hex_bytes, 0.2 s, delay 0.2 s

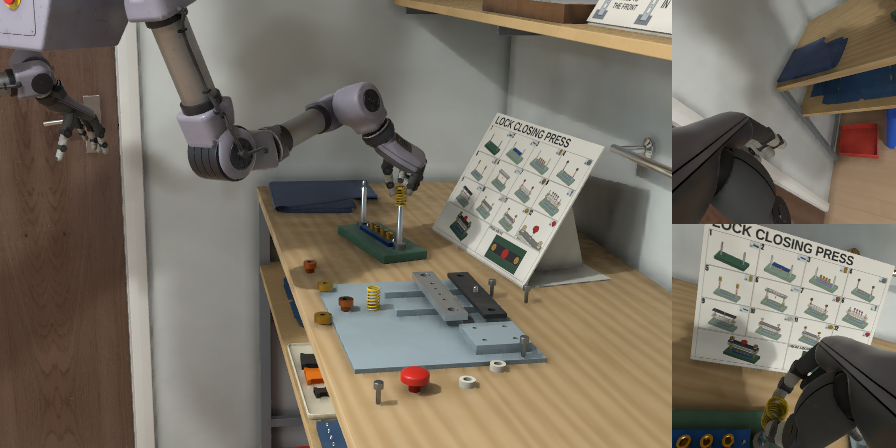R 139 444 1848, -6 94 32, 100 6 0, 9, tips 15 29 124, 22 62 126, 5 45 63, -12 42 56, -28 40 51. L -562 415 2057, 0 100 0, -61 0 -79, 96, tips 15 12 123, 26 -105 124, 5 -106 125, -16 -106 122, -40 -102 103. Base. Camera 589, 0 27 96, 100 -1 0

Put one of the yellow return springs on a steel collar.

79581891E800800800FFF800800800800800800800800800800800800800800800800800800800800800000800800800800800800800800800800800800800800800800800800
